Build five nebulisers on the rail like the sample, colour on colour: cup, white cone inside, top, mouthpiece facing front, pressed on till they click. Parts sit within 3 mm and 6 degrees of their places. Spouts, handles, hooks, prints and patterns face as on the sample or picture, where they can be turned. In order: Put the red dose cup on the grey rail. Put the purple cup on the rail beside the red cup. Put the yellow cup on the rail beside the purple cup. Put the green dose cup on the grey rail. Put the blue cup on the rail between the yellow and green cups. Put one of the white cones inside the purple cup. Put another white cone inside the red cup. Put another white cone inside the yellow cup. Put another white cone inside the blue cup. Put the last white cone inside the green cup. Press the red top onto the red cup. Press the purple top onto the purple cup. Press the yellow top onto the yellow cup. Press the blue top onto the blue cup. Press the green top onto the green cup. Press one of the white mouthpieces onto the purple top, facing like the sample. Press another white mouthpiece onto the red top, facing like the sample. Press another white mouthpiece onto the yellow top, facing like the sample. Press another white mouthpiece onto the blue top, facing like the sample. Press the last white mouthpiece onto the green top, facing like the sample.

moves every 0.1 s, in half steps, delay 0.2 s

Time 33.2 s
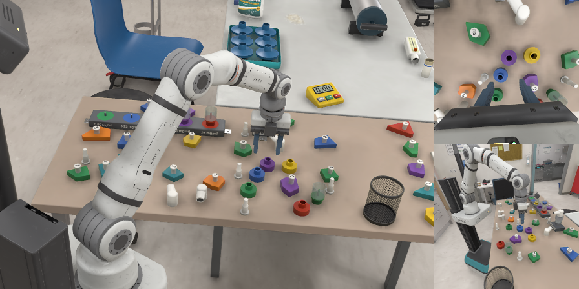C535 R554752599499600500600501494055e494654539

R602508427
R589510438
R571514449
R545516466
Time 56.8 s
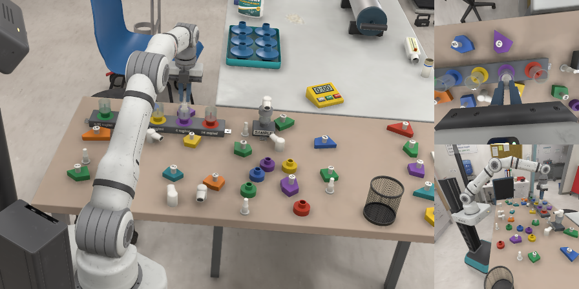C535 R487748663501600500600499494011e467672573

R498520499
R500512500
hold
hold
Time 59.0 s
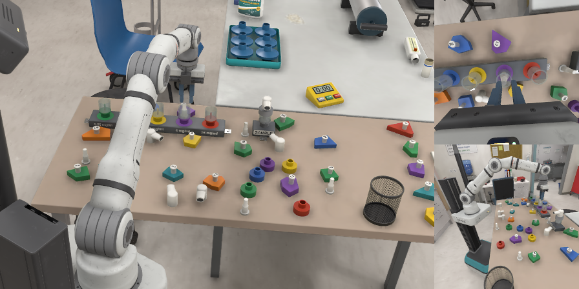C535 R490747662501600500600499495020e468673573

R601510489500446500500
R601514489500436500500
R601516489500430500500
R601518489498428499500
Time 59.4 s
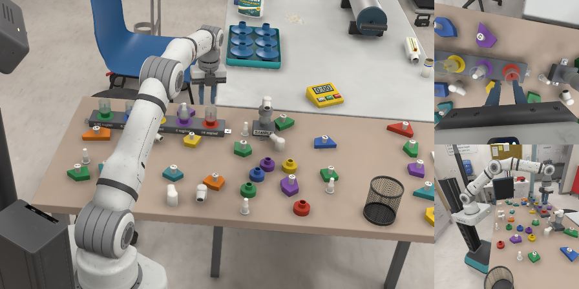C535 R508748660500600500597500524026e478676573

R597520492501430498500
R580526493501434498500
R561528494501440498500
R537526496500452500500
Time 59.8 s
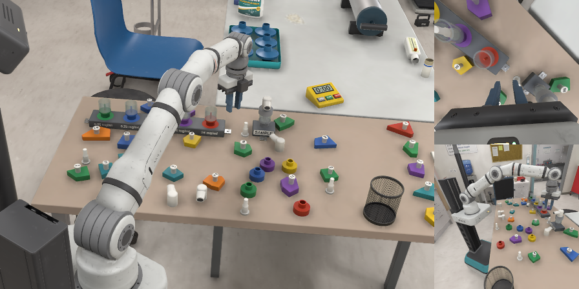C535 R530751658500600500572500569026e489686574

R517520498500464500500
R504512500501480498500
hold
hold
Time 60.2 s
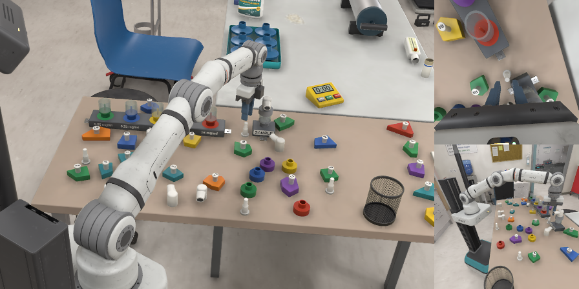C535 R539757657499600500542500591026e495693575

hold
R498508499
R498518499
R499528502
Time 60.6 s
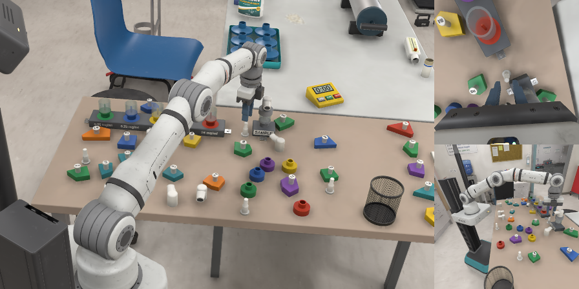C535 R539758657500600500539500592026e495693575

R499534502
R499528502
R500516500500500500474
R498506499
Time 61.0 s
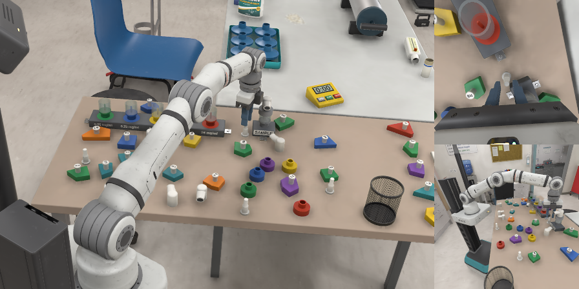C535 R539763657500600500539500592026e495694575

R498504499
hold
hold
hold
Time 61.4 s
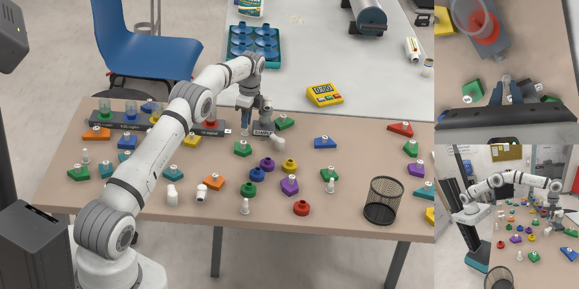C535 R539766657500600500539500592012e495694576

R500488500
R500470500
R501444498
R499426497
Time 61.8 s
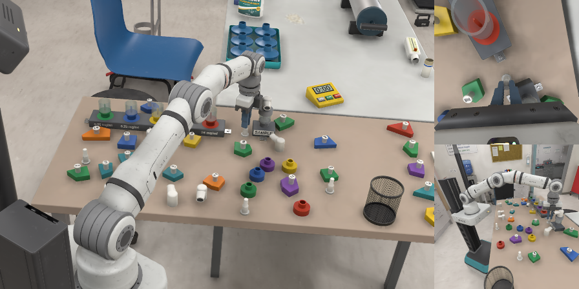C535 R539766657500600500539500592011e495694576

R496426500
R487438502500502500500
R475452504500514500500
R463462504500526500500
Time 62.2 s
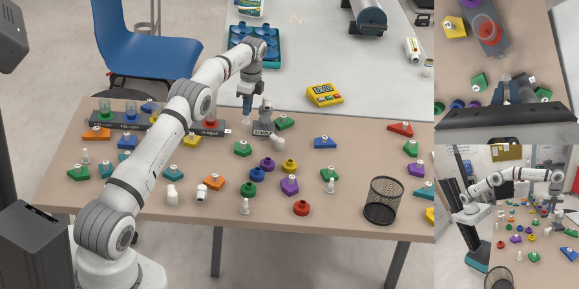C535 R539751657500600501540499592011e494692575

R456474504499542502500
R453480505499554502500
R450488506499562502500
R449488505500568500500
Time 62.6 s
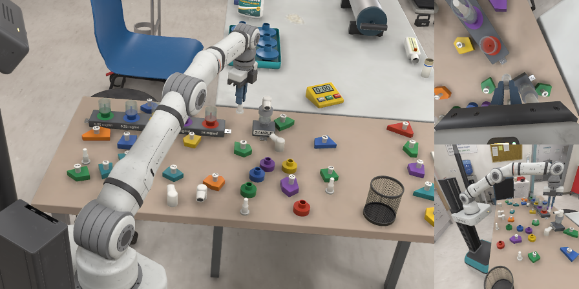C535 R532743658500600500556500583011e490688574

R449490505500572500500
R450492506500572500500
R449496508500566500500
R450500506500560500500
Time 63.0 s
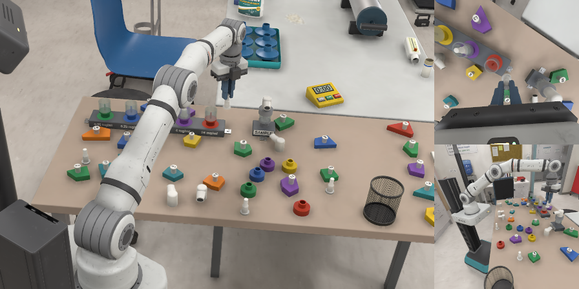C535 R521740660500600500589500546011e484682574

R460506505502548501500
R476508502502536501500
R490506501499520502500
hold
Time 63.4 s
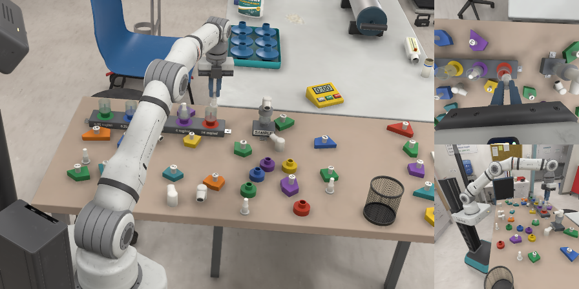C535 R511740661501600500600499503011e479678573

R500502500500500500500
hold
hold
R500506500
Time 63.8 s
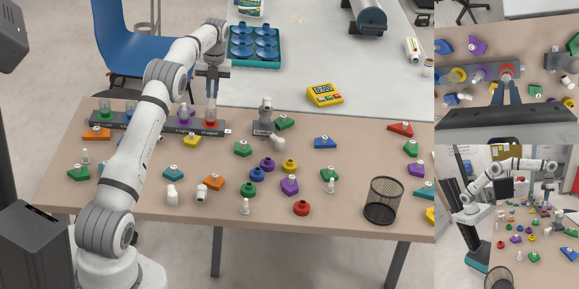C535 R509742661500600500600500494011e478678574

R500512500
R500518500
R500522500
R500526500
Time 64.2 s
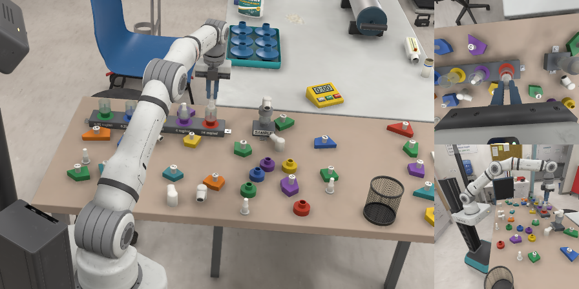C535 R509743661500600500600500494011e478678573

R500526500
R498526499
R500524500
R500520500
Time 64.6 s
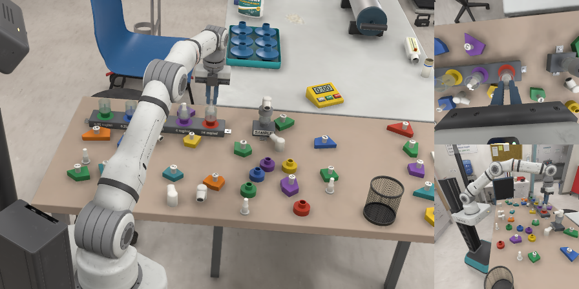C535 R509748661500600500600500494011e478679574

R500512500
R500506500
hold
hold
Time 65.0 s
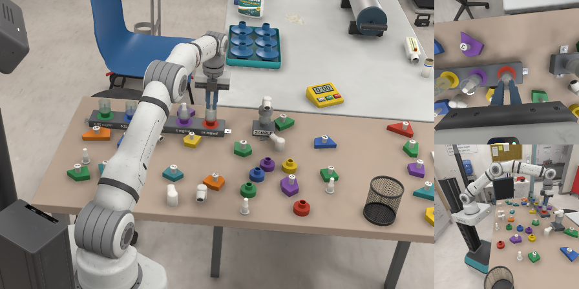C535 R509753661500600500600500494011e479679574

hold
R499498497500500500510
R499498497500500500509
hold
R500500500
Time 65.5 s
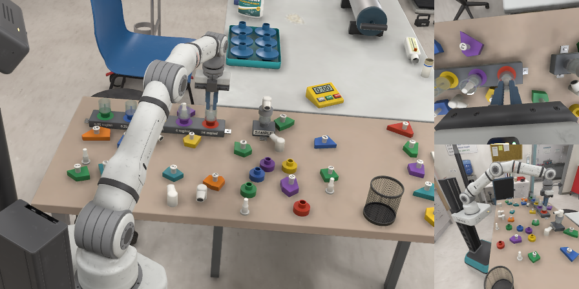C535 R509753661500600500600500494011e479679574

hold
hold
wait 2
R500488500
R501474498
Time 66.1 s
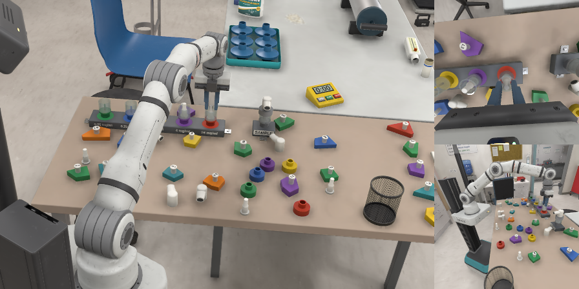C535 R509753661500600500600500494020e479679574

R510466490
R525468480500500500506
R551480460
R573494443
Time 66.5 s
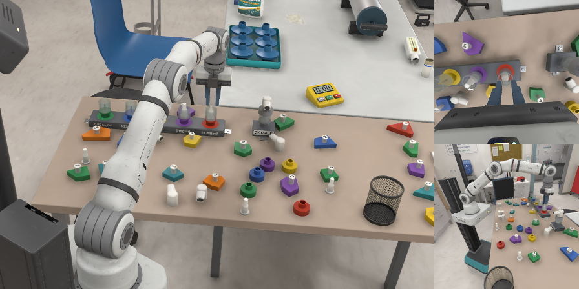C535 R511748660500600500600500494020e479678573

R587502430
R592508424
R595510423
R595510423
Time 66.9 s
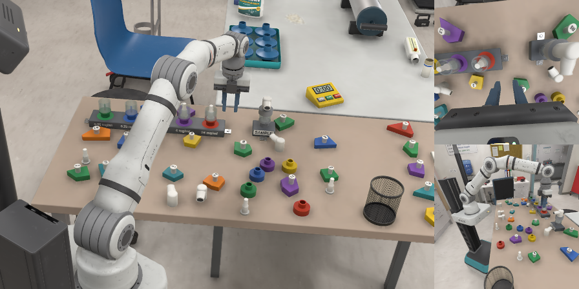C535 R527747647500600500600500494026e485672566

R595510423
R596508422
R596510422
R595512423
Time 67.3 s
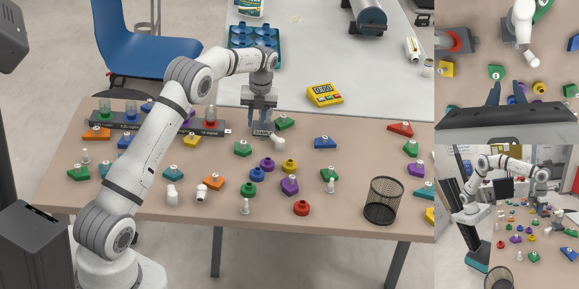C535 R545749632500600500600500495026e494668557

R595510423
R597510424
R596510422
R595510423
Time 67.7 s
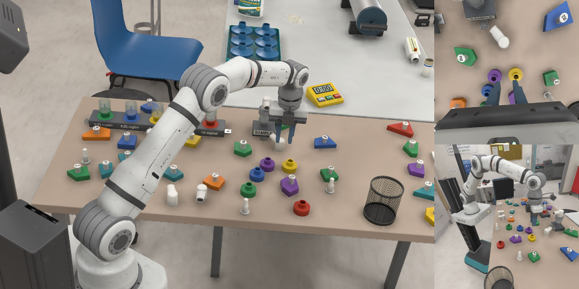C535 R568751613500600500600500495026e503668550

R594510425
R589512429
R575514439
R559516451
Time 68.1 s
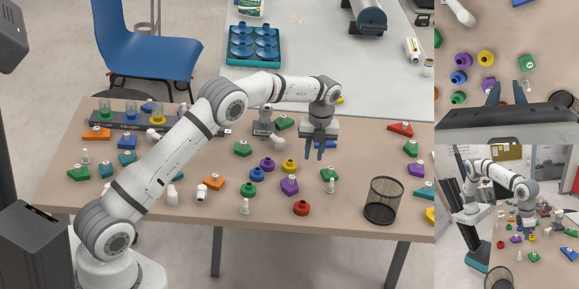C535 R588754596499600500600501494026e514673543

R539516469
R521514484
R507508495
hold
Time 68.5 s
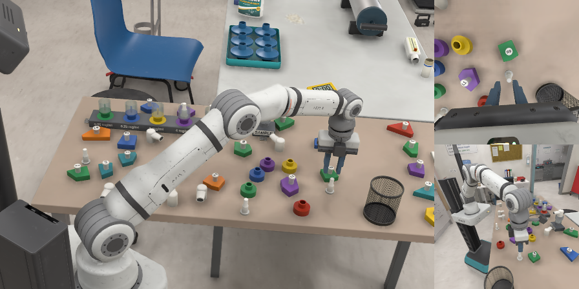C535 R599757587499600500600501494026e522679539

hold
hold
R500508500
R500518500
R502528501
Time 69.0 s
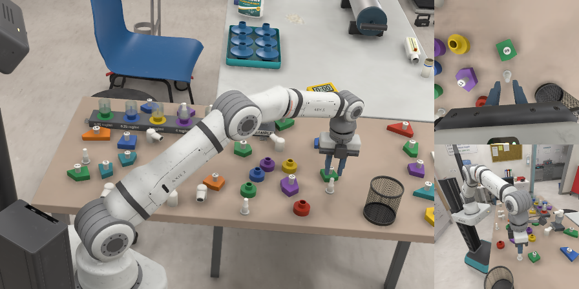C535 R600758587500600500600500494026e522680539

R502532501
R502526501
R500514500500500500474
R500506500
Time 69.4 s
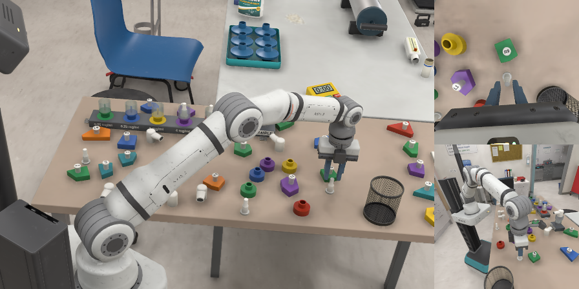C535 R600763587500600500600500494026e523682539

R500504500
hold
hold
hold
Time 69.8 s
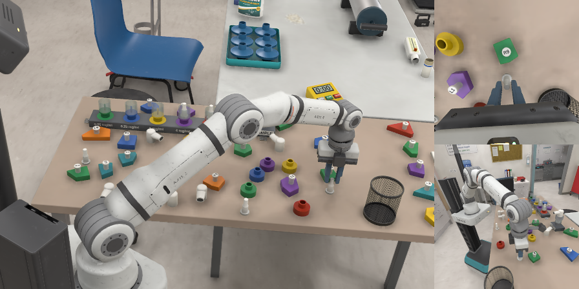C535 R600766587500600500600500494016e524683540

R499486497
R499470497
R500446500
R499428502
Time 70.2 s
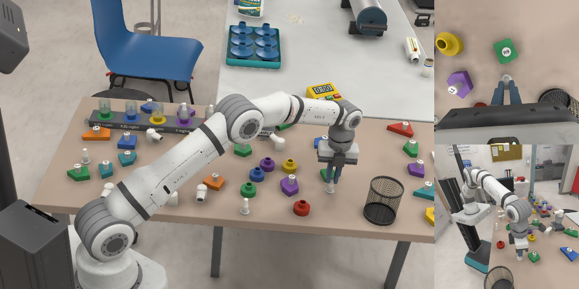C535 R600765587500600500600500494011e524682539

R494430503
R482442508
R456460523
R430474538
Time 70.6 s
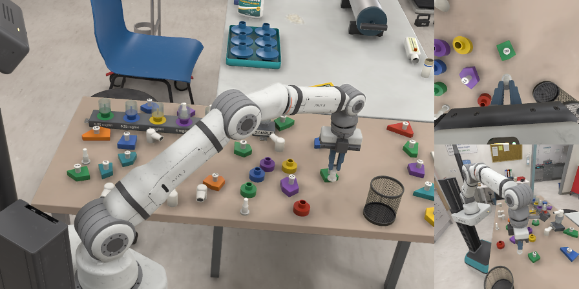C535 R600752587500600500600500494011e522678538

R408482551
R395486557
R390490559
R389492560
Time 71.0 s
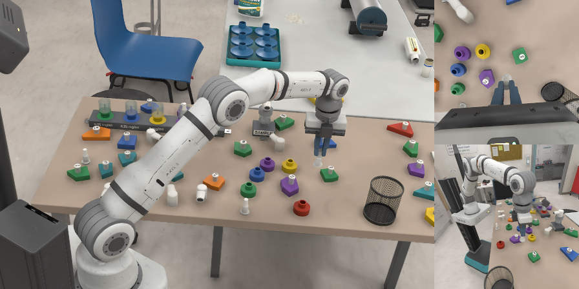C535 R586745595500600500600500494011e513669540

R389492560
R391492560
R391492560
R391492560
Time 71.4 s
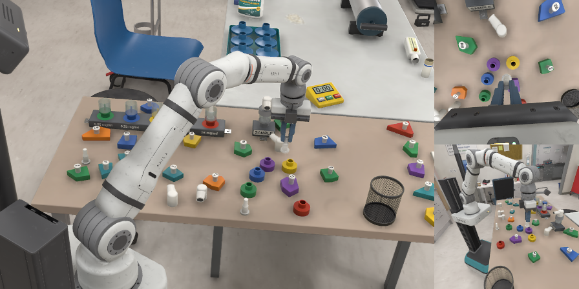C535 R563743608500600500600500494011e499661544

R390492559
R390492559
R390490559
R391490560
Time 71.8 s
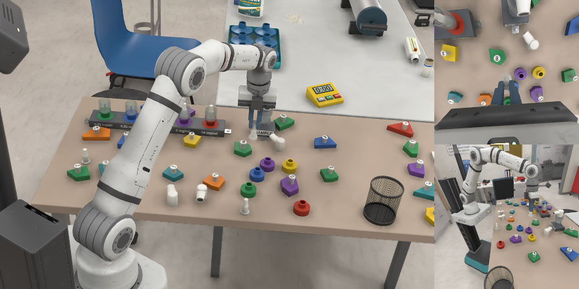C535 R539742622500600500600500494011e488657548

R390492561
R390492561
R391492560
R390492559
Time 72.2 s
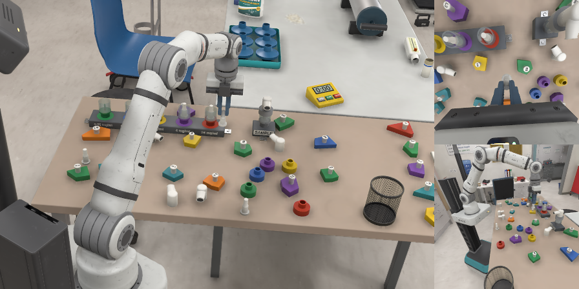C535 R516740635500600500600500494011e477656553

R390492559
R391492560
R394494559
R398498556
